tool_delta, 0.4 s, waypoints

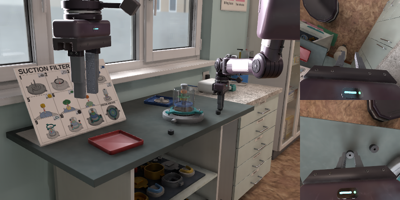R 360 414 1494, 0 100 0, -50 0 -87, 24. L -114 120 542, 0 100 0, -37 0 -93, 30. Base. Camera 438, 0 25 97, 100 -1 0

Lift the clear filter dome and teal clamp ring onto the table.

R500500502500500500522 L500500500500500500500 B500501500
